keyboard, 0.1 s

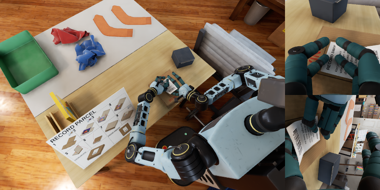R 193 879 450, -56 40 72, -25 -91 31, 112, tips 19 -76 127, 19 66 131, -19 66 131, -19 -76 127. L 151 932 493, 58 39 72, 78 0 -63, 10, tips 18 13 131, 19 -13 131, -19 -14 131, -19 12 131. Base. Camera 1789, 1 92 39, 100 -1 0

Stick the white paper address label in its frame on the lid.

R> d2 s2 thumb -1 2 1 ring 0 2 0
